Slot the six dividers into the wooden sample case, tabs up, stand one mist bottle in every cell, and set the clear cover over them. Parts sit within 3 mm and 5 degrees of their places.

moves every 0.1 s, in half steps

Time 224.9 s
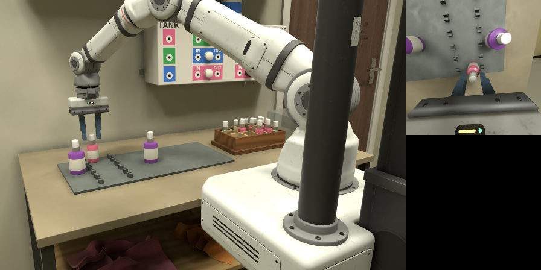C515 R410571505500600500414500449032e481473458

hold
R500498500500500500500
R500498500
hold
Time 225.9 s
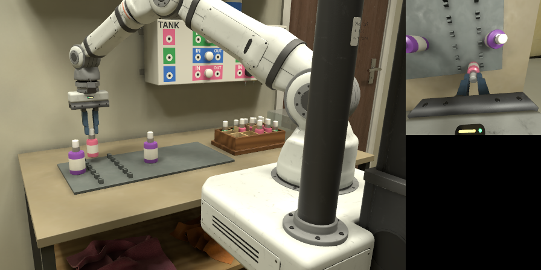C515 R411565505500600500414500449017e482471458

R537424516
R566432528
R587446538
R601464543
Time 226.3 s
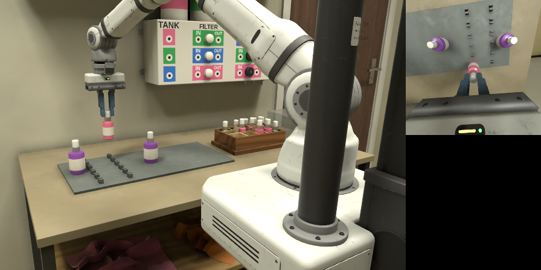C515 R425552511500600500414500449017e491459458

R603476545
R605484545
R605484547
R607484547
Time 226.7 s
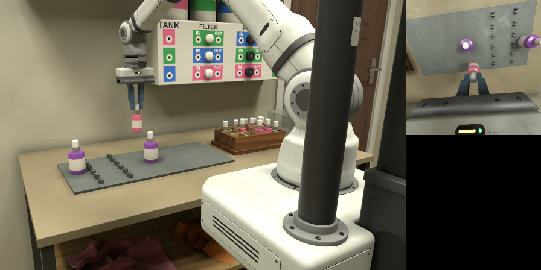C515 R446549521500600500414500449017e503451460

R607484547
R605484547
R605484547498500500500
R605484545
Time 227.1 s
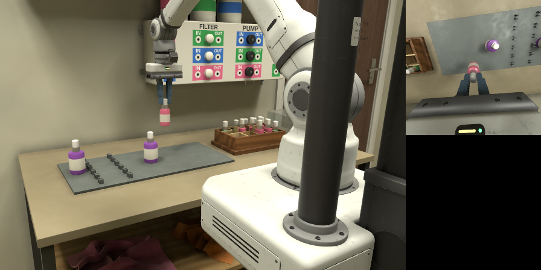C515 R467546531499600500414499449017e515445463

R605484545
R605484545
R605484547
R607484547500500498500
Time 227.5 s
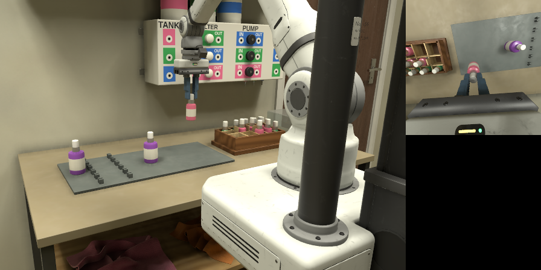C515 R489543541499600499414499449017e525443466

R605484547
R605486547
R603488545
R599498544
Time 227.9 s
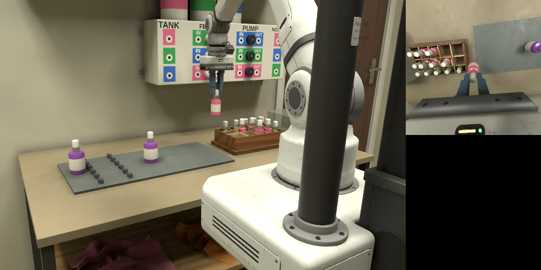C515 R510540550500600499414499449017e535442469

R589508538
R564518530
R539522517
R516516507
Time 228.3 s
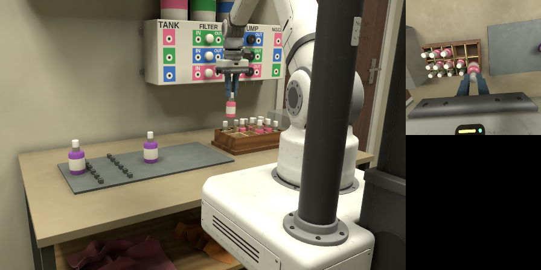C515 R522544556500600500414500449017e540445474

hold
hold
hold
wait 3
R500520498
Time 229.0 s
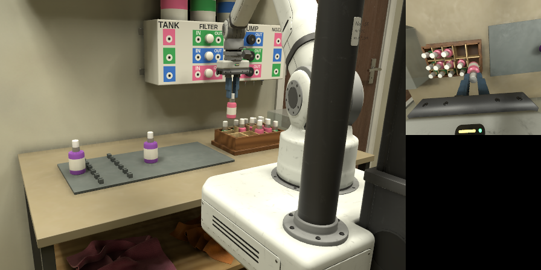C515 R522544556500600500414500449017e541445474

R500538498
R500548498
R500540500
R500534500
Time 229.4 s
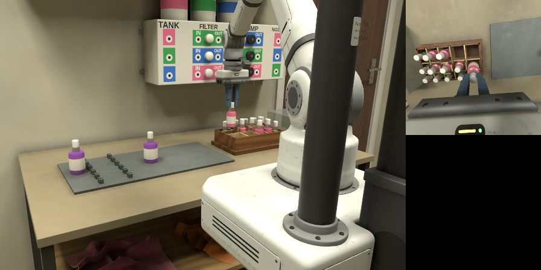C515 R522553555500600500414500449017e540447477

R500528500
R500526500
R500522498
R500524500
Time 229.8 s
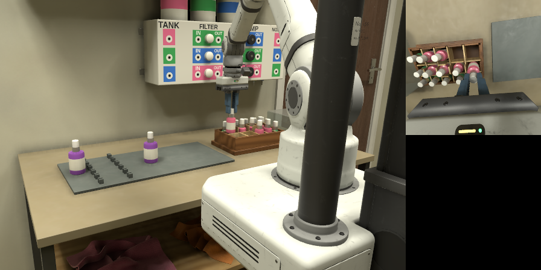C515 R522558555500600500414500449017e539450479

R500526500
R500528500
R500528500
R500528498
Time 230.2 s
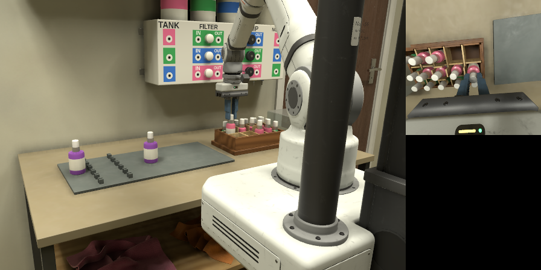C515 R522564556500600500414500449017e539452481

R500528498
R500524500
R500518500
hold
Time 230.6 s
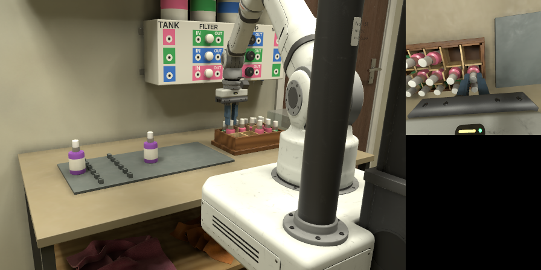C515 R522569555500600500414500449017e539454483

hold
R502502500500500498510
R502502500500500498508
hold
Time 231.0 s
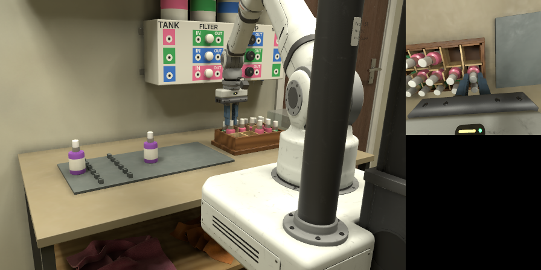C515 R522569555501600500414501449025e538454483

R502502500500500500500
hold
hold
R500498500
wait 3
R500478500
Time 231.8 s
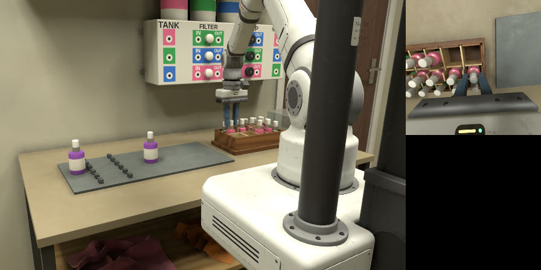C515 R522569555501600500414501449025e538454483

R498456498500500500507
R487436491
R473434480
R449444463
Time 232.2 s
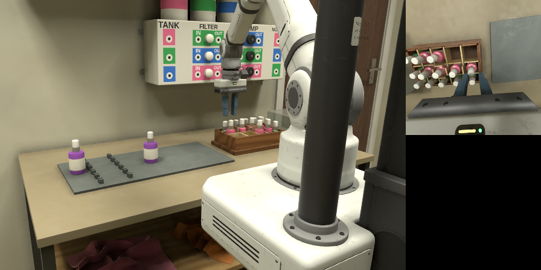C515 R520558554501600500414501449026e538449478

R428460447
R414480438
R410494436
R410502436
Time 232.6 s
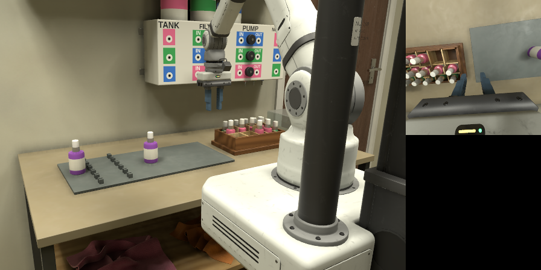C515 R504553542501600500414501449032e531443469

R411504434500500502500
R409504434
R409504434
R410504436
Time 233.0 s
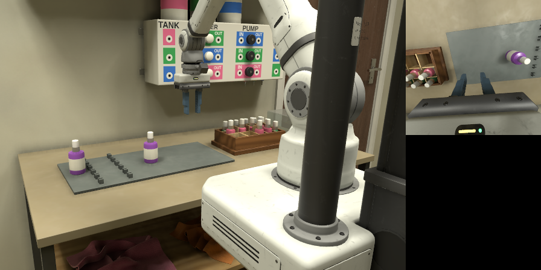C515 R485554528500600500414501449032e523441463

R412504436
R412504436
R412508436
R418518441
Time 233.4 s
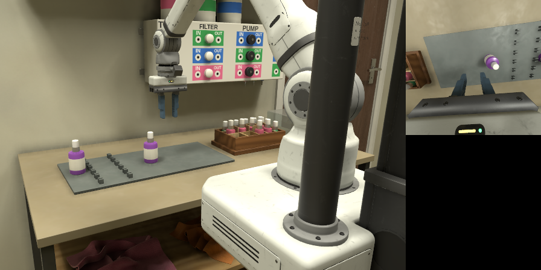C515 R467555515501600500414501449032e515441457

R428526449
R450530465
R471526480
R489518491
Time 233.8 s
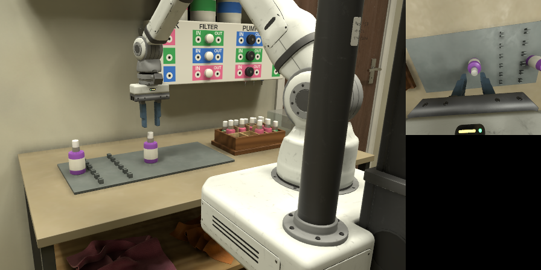C515 R456561507501600500414501449032e508444456

hold
hold
hold
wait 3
R500516502
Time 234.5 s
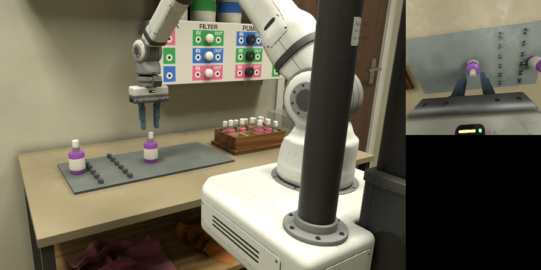C515 R456562507500600500414500449032e508445456

R500532506
R500538506
R500530504
R500516500
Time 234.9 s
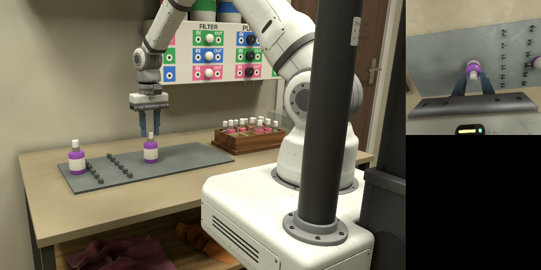C515 R456568508500600500414500449032e505448458

hold
hold
R500500498500500502468
hold
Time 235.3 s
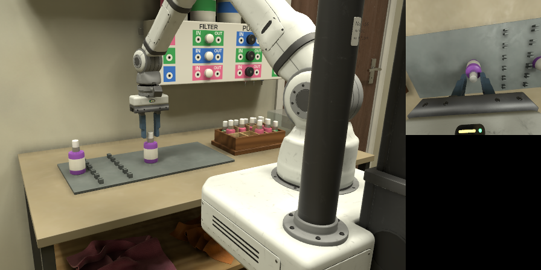C515 R456569508500600500414500449032e505448459

R500500500500500500500
hold
hold
hold
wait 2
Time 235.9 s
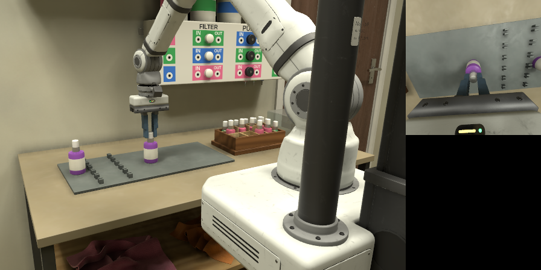C515 R456569508500600500414500449017e505448459

R500478500
R502454502
R514430507
R533424516
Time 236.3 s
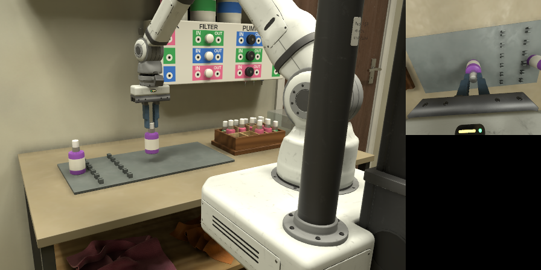C515 R458559509500600500414500449017e508444456

R558430530
R577442541
R591458548
R596472550
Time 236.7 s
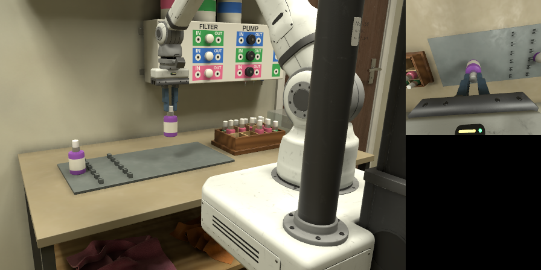C515 R473548517499600500414499449017e519438455

R597480550
R597480550
R600480552
R600480552
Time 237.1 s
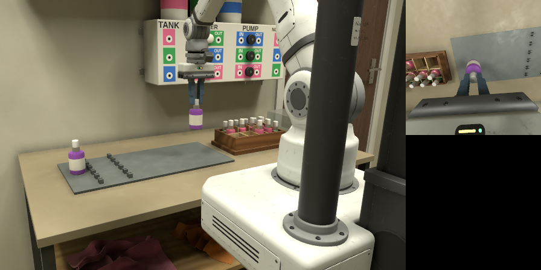C515 R493545528499600500414499449017e528436458

R598482552
R597482550
R598480552
R600480552
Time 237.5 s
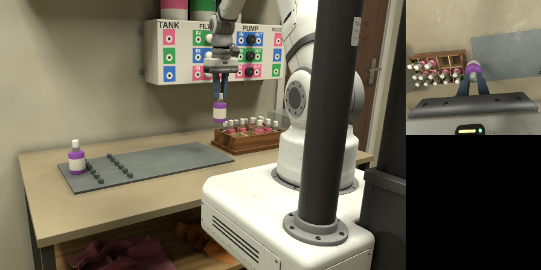C515 R513541538499600500414499449017e537436461

R598482552
R597486550
R591494548
R583506543
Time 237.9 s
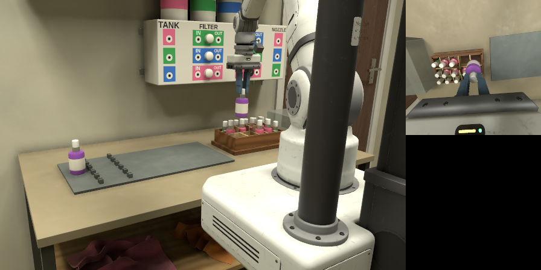C515 R533539549499600500414500449017e545438466

R558518530498500498500
R535520518
R514514507500500500500
hold
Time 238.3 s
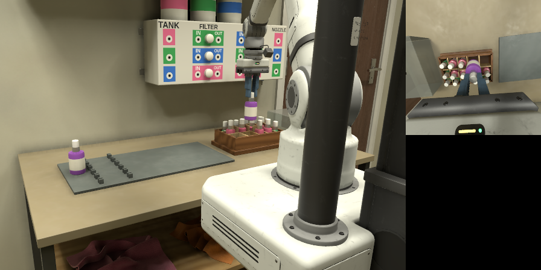C515 R539542552500600499414499449017e548441470

hold
hold
hold
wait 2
R500518502
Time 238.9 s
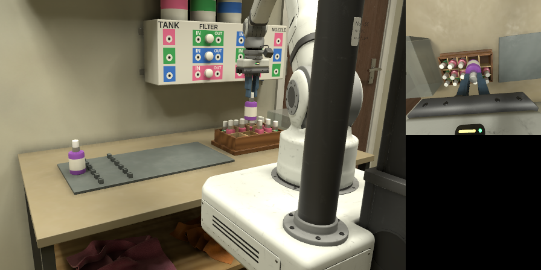C515 R539542552500600500414499449017e548441470

R500536502
R500546502502500500500
R498540500
R500532498
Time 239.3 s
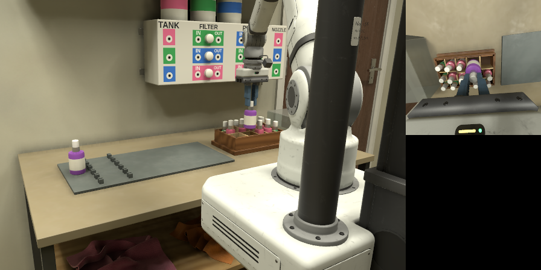C515 R539551552500600500414500449017e548443473

R500528500
R500526500
R500524500
R500524500
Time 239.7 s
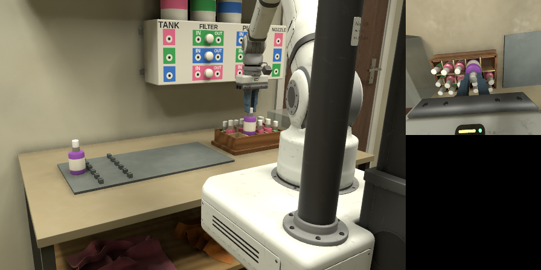C515 R539557552500600500414500449017e548445475

R500524500
R500526500
R500528500
R500528498
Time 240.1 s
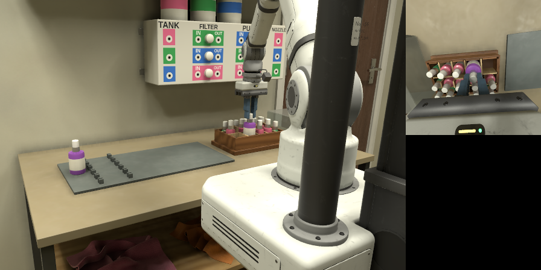C515 R539562553500600500414500449017e548447478

R500528498
R500522500
R500518500
hold
